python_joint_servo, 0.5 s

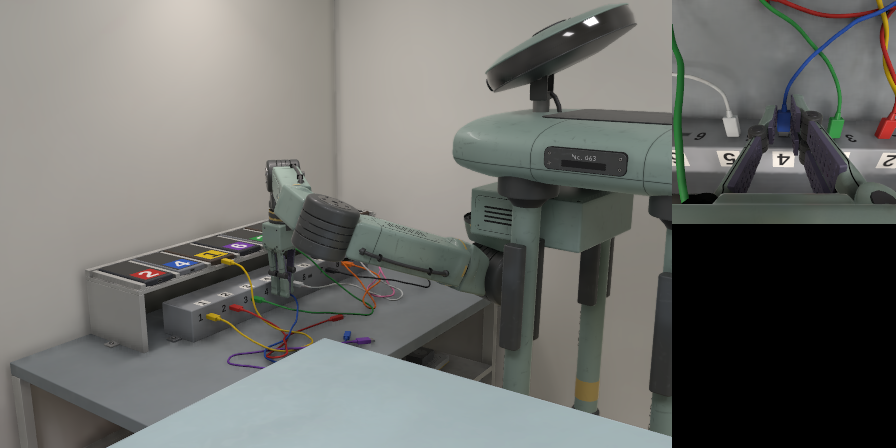R joints -71 109 82 106 -110 -91 -43, 683 121 61, 2 0 -100, -11 99 0, 15. Torso joints 587. Base. Camera -461 1153 570, 67 -70 -23, -73 -69 -2
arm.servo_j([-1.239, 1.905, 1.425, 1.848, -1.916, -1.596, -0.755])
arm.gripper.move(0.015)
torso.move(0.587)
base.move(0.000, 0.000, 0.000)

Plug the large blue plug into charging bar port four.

arm.servo_j([-1.200, 1.913, 1.454, 1.789, -1.913, -1.587, -0.730])
arm.gripper.move(0.000)
